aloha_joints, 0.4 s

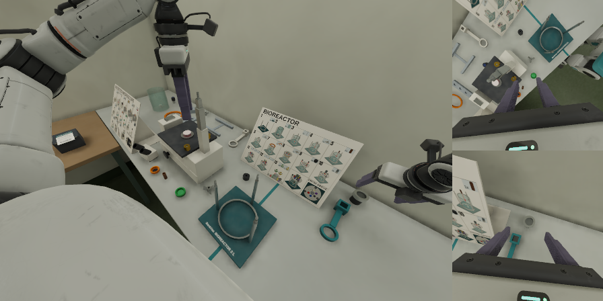R joints 97 30 -115 76 77 -52 55, 672 -198 922, 48 0 -88, 0 -100 0, 95. L joints 123 68 -96 99 106 -113 -14, 404 387 1151, 1 1 -100, -74 -68 -1, 48. Torso joints 389. Base. Head 36 42. Camera 137 49 1365, 60 44 -67, 59 -81 0
[2.155, 1.184, -1.667, 1.723, 1.854, -1.972, -0.246, 0.37, 1.701, 0.522, -2.002, 1.334, 1.351, -0.911, 0.958, 0.74, 0.389, 0.000, 0.000, 0.000, 0.630, 0.734]

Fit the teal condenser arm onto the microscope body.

[2.081, 1.239, -1.699, 1.992, 1.875, -1.826, -0.047, 0.37, 1.541, 0.387, -2.017, 1.005, 1.315, -0.708, 0.877, 0.74, 0.388, 0.000, 0.000, 0.000, 0.629, 0.734]
